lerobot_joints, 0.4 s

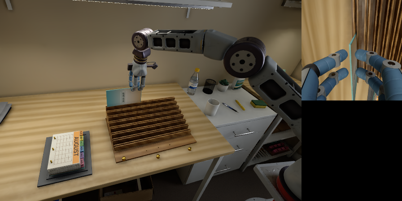R joints 42 54 48 -3 70 -142, 864 -529 1002, 8 -14 -99, -19 97 -16, 12, tips 19 -14 147, 18 14 146, -18 14 147, -18 -14 147. Torso joints 387. Base. Camera 950 209 1458, -19 -79 -58, -98 16 10
{"j1.pos": 41.6, "j2.pos": 53.6, "j3.pos": 47.9, "j4.pos": -3.4, "j5.pos": 69.6, "j6.pos": -141.8, "grip.pos": 9, "thumb_x.pos": 18.8, "thumb_y.pos": -14.1, "thumb_z.pos": 146.9, "index_x.pos": 18.4, "index_y.pos": 13.6, "index_z.pos": 146.4, "middle_x.pos": -18.4, "middle_y.pos": 14.4, "middle_z.pos": 146.6, "ring_x.pos": -18.4, "ring_y.pos": -14.3, "ring_z.pos": 146.6, "t1.pos": 387.1, "forward.pos": 0.0, "left.pos": 0.0, "turn_left.pos": 0.0}

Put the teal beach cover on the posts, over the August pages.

{"j1.pos": 41.6, "j2.pos": 53.7, "j3.pos": 48.5, "j4.pos": -3.4, "j5.pos": 68.9, "j6.pos": -141.8, "grip.pos": 0, "thumb_x.pos": 18.8, "thumb_y.pos": -5.8, "thumb_z.pos": 146.9, "index_x.pos": 18.4, "index_y.pos": 7.6, "index_z.pos": 146.4, "middle_x.pos": -18.4, "middle_y.pos": 7.8, "middle_z.pos": 146.7, "ring_x.pos": -18.4, "ring_y.pos": -7.6, "ring_z.pos": 146.6, "t1.pos": 387.1, "forward.pos": 0.0, "left.pos": 0.0, "turn_left.pos": 0.0}
